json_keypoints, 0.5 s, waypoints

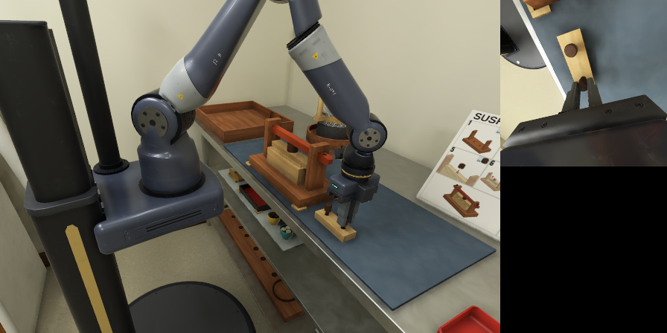R 384 -292 58, 0 0 -100, 99 -11 0, 16. Base. Camera -109 -616 471, 49 74 -46, 84 -54 2
{"arm": {"points": [384.3, -292.6, 177.5, 366.0, -290.4, 57.6, 402.1, -294.4, 57.5]}, "base": [0.0, 0.0, 0.000]}

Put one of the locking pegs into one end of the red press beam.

{"arm": {"points": [389.1, -280.1, 245.4, 379.0, -278.7, 125.5, 398.8, -281.0, 125.4]}, "base": [0.0, 0.1, 0.000]}
